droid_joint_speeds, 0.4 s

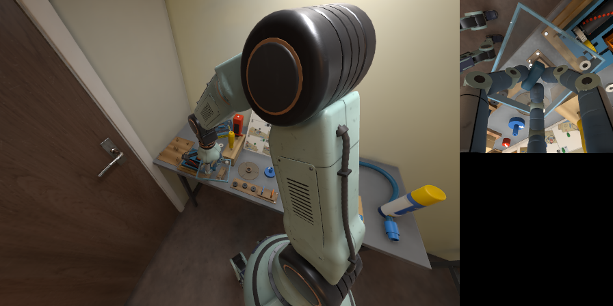R joints -11 17 115 -3 41 47, 411 79 128, 0 -1 -100, 83 -56 0, 16, tips 0 -19 146, 12 8 145, -12 8 145. Torso joints 285. Base. Camera 40 176 690, 56 -28 -78, -45 -89 0

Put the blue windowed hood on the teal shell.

[-0.03, 0.52, -0.85, 0.02, 0.32, 0.41, 0.99, 0.000, 0.000, 0.000, 0.000, 0.000, 0.000, 0.000, 0.000, 0.000, 0.000, 0.000, 0.000, 0.000]
